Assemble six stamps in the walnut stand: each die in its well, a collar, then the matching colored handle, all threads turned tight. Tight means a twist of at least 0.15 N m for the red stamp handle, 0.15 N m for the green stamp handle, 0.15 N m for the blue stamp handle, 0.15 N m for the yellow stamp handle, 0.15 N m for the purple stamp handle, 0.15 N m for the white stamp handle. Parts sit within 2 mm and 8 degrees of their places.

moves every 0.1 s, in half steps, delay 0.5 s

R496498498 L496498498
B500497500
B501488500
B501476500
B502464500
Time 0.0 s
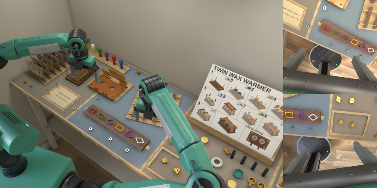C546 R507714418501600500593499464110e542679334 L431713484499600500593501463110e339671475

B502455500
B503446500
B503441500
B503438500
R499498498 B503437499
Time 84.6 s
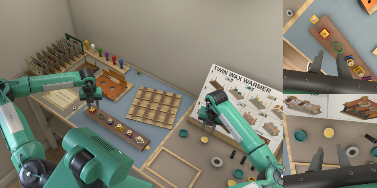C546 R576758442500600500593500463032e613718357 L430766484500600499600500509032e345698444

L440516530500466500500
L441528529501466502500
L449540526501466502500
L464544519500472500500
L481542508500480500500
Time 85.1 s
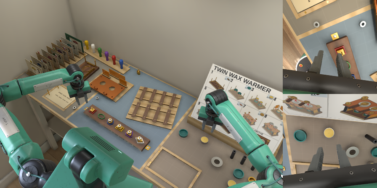C546 R576758442500600500593500463032e613718357 L414767493500600500591500541032e338701438

L494528502500488500500
L499510498
hold
hold
L502520493e508496507
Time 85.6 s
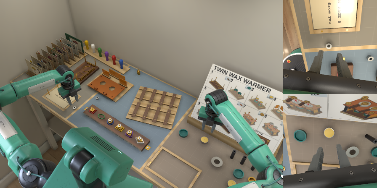C546 R575758442500600500593500463032e613718357 L400777500500600499575500566032e334706436

L502542493503500500500e505506506
L502542496e506510508
L500530497
L500514497
hold
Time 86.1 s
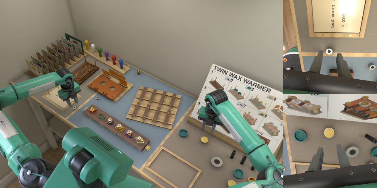C546 R575758442500600500593500463032e613718357 L400782500500600499573501569032e335706437

L500502497500500500468
hold
hold
hold
L502496499
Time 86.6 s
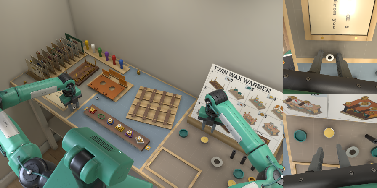C546 R576758442500600500593500463032e613718357 L400789500500600500573500569031e335708437

L502474496500506500500
L505446496500512500500
L512430493500522500500
L524430488500532500500
L540446486500538500500
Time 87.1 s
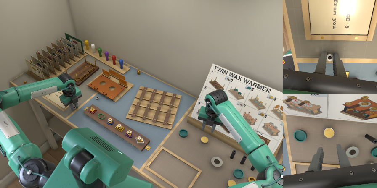C546 R576758442500600500593500463032e613719357 L400789500500600500573500569016e335708437

L553462483500538500500e526476520
L559478481501536502500e533478525
L562490479500536500500e534486527
L567500478500536500500e539490530
L565506479500536500500e542488530
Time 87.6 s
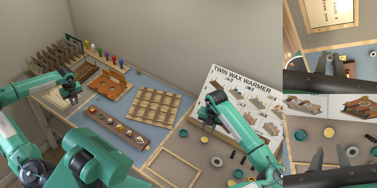C546 R575757442500600500593500463032e613718357 L406773498500600500587500550016e336704437

L552514484500528500500e537496527
L534518488500520500500
L517512492
hold
L499496498500500497500
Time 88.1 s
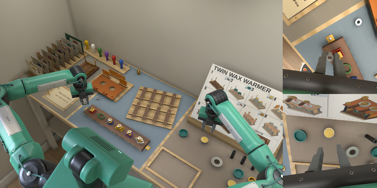C546 R576758442500600500593500463032e613718357 L423772493499600500599500516016e345699444

hold
L499498498500500500500
L500500497
L500502497
L500504497
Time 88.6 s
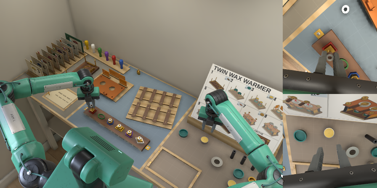C546 R576758442500600500593500463032e613718357 L428774491500600500600500507016e348700446

L499508498
L499510498
L500510497
L500508497
L499508498
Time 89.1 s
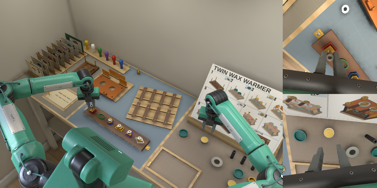C546 R576758442500600500593500463032e613718357 L428775491500600500600500507016e348700446

L499510498
L499510498
L500508497
L500506497
hold
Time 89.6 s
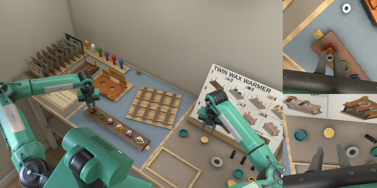C546 R576758442500600500593500463032e613718357 L428778491500600500600500507016e348701447

L499500498
hold
hold
L500498497500500500516
hold
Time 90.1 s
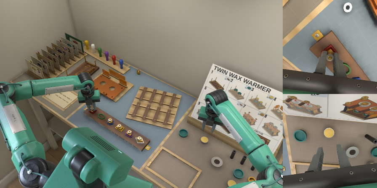C546 R576758442500600500593500463032e613718357 L428780491500600500600500507016e348702447

hold
hold
R500496497 L499496498
R505482496 L499478498
R512466493 L499456498
R538464483 L500434497501508502500e501476494
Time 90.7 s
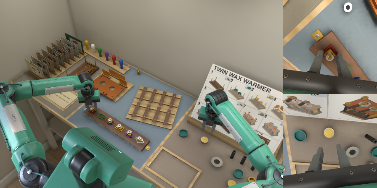C546 R576758442500600500593500463032e613718357 L428781491500600500600500507032e348702447

R561472474 L500418497501518502500e503470495
R569488471 L507408499500524500500e508470497
R563502473 L512412503500526500500e513470500
R546514481 L526434513500526500500
R528518488 L539458523500522500500
R513514494 L537488521500516500500
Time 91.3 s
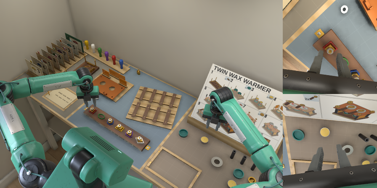C546 R584751439500600500593500463032e615716352 L428767491500600500600500501032e347698445

R503504498 L527506514501512502500
R498498497500500500500 L512510506
hold
hold
hold
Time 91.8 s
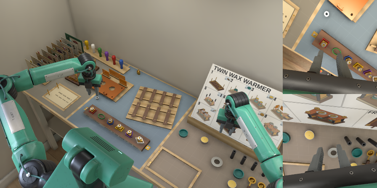C546 R595754434500600500593500463032e617718345 L435752496500600500598500479032e354692448

hold
hold
hold
hold
hold
B500502499
